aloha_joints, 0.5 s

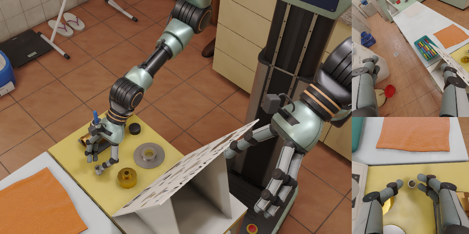R joints -1 6 80 1 -44 102, 533 -303 59, 57 -8 -82, -17 -99 -2, 29, tips 0 -24 145, 12 22 147, -12 22 147. L joints 26 -7 123 10 -103 49, 590 153 485, 70 -28 -66, -60 -72 -34, 126, tips 0 75 145, 12 -74 147, -12 -74 147. Torso joints 931. Base. Camera 938 245 1036, -53 -36 -77, -57 82 1
[0.447, -0.116, 2.153, 0.175, -1.790, 0.848, 1.00, 0.000, 0.075, 0.145, 0.012, -0.074, 0.147, -0.012, -0.074, 0.147, -0.020, 0.113, 1.394, 0.014, -0.763, 1.774, 0.23, 0.000, -0.024, 0.145, 0.012, 0.022, 0.147, -0.012, 0.022, 0.147, 0.931, 0.000, 0.000, 0.000]

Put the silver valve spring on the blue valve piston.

[0.447, -0.116, 2.152, 0.175, -1.789, 0.848, 1.00, 0.000, 0.075, 0.145, 0.012, -0.074, 0.147, -0.012, -0.074, 0.147, 0.070, 0.119, 1.329, 0.056, -0.935, 1.740, 0.23, 0.000, -0.024, 0.145, 0.012, 0.022, 0.147, -0.012, 0.023, 0.147, 0.931, 0.000, 0.000, 0.000]
